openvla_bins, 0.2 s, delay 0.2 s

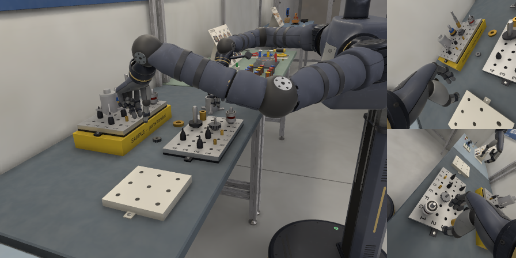R 105 -113 1242, 4 92 40, -45 37 -81, 55, tips 15 12 125, 24 82 126, 6 82 126, -10 41 66, -21 40 59. L -150 -38 884, 4 92 40, 61 30 -74, 31, tips 15 -23 124, 24 -69 125, 6 -70 125, -10 -40 66, -22 -39 59. Base. Camera 504, -4 -92 -40

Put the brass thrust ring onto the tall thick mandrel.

95 134 138 128 126 127 147 128 128 128 128 128 128 128 128 128 128 128 128 128 127 129 128 128 128 128 128 128 83 128 128 128 128 128 128 128 128 128 128 128 128 128 128 128 128 128 128
